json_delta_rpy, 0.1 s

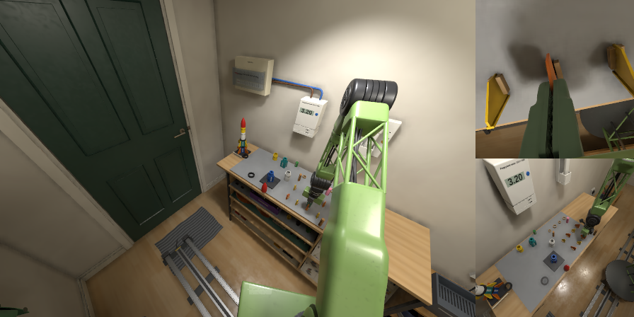R 697 -125 48, 0 0 -100, -53 -85 0, 2. Base. Camera 24 210 931, 76 14 -63, 18 -98 0

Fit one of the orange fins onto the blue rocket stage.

{"arm": {"position": {"x": 0.6, "y": 0.2, "z": 19.3}, "grip": 0.00}}
